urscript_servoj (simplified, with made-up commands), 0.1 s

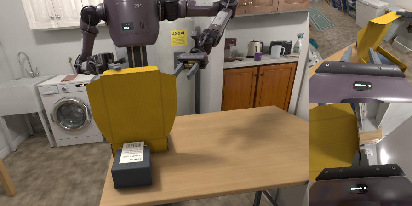R joints -10 23 -19 119 -4 -12 -69, 545 -76 340, 89 46 -4, 5 -1 100, 5. L joints 73 76 -106 116 2 0 70, 530 161 296, 64 -64 -42, -71 -70 -1, 51. Torso joints 882. Base. Camera 1169 -1 436, -93 7 -35, 10 99 -8
right: servoj([-0.1779, 0.4039, -0.3326, 2.0736, -0.0732, -0.2043, -1.2114])
right: rq_move(244)
left: servoj([1.2716, 1.3192, -1.8435, 2.0308, 0.0300, -0.0065, 1.2217])
left: rq_move(138)
set_torso([0.882])
set_base([0.000, 0.000, 0.0000])

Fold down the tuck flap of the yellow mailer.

right: servoj([-0.1772, 0.4036, -0.3328, 2.0711, -0.0721, -0.1974, -1.2126])
right: rq_move(236)
left: servoj([1.2711, 1.3185, -1.8437, 2.0299, 0.0305, -0.0062, 1.2217])
set_base([0.000, 0.000, -0.0001])
